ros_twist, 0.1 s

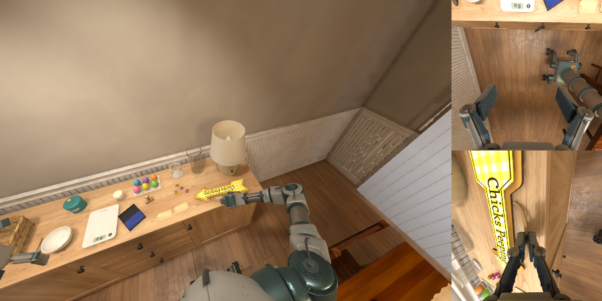R 525 -190 85, 51 -1 -86, -86 2 -51, 5. L 334 514 478, 0 0 -100, 0 -100 0, 96. Base. Head -20 45. Camera 64 -25 1045, 66 -24 -71, -34 -94 0

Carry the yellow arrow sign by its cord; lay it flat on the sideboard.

right_twist: {linear: {x: -0.002, y: 0.003, z: -0.005}, angular: {x: 0.00, y: 0.00, z: 0.00}}
right_gripper: {position: 0.028}
left_twist: {linear: {x: 0.000, y: 0.000, z: 0.000}, angular: {x: 0.00, y: 0.00, z: 0.00}}
left_gripper: {position: 0.096}
cmd_vel: {linear: {x: 0.000, y: 0.000}, angular: {z: 0.00}}
head: {pan: 0.00, tilt: 0.00}
